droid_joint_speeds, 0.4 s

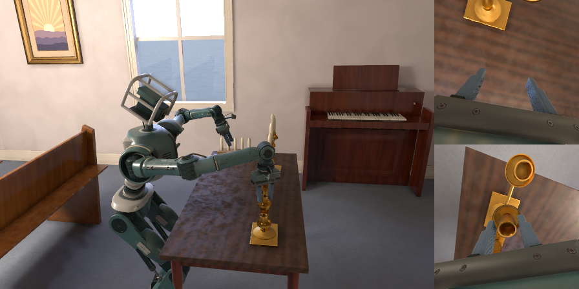R joints 102 28 -92 44 -85 101 75, 615 -291 242, 0 0 -100, -85 -52 0, 39. L joints 73 95 -53 128 -90 84 34, 378 389 236, 41 -1 -91, 0 -100 1, 73. Torso joints 297. Base. Camera 661 -1538 930, -18 92 -34, 98 18 -3

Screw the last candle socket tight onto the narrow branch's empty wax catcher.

[-0.01, 0.01, 0.04, 0.03, -0.05, 0.01, -2.06, 0.64, 0.00, 0.00, 0.00, 0.00, 0.00, 0.00, 0.00, 0.34, 0.000, 0.000, 0.000, 0.000]
